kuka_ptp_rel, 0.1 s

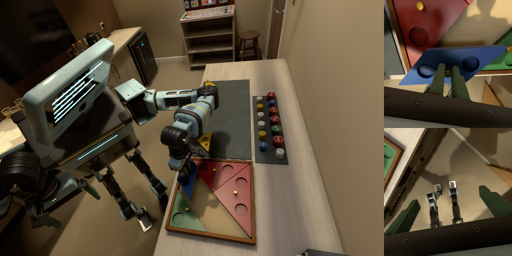R joints 154 35 -88 109 122 -100 78, 413 -129 273, 0 0 -100, 0 -100 0, 110. L joints 118 51 -75 120 94 -102 93, 443 225 110, -1 1 -100, 40 -92 -1, 13. Torso joints 329. Base. Camera 850 71 767, -62 35 -70, 62 76 -17

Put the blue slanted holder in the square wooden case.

L: PTP_REL {A1 -0.98, A2 -0.18, A3 -0.46, A4 0.04, A5 -1.16, A6 0.71, A7 0.03}
L: GRIP(0.0)
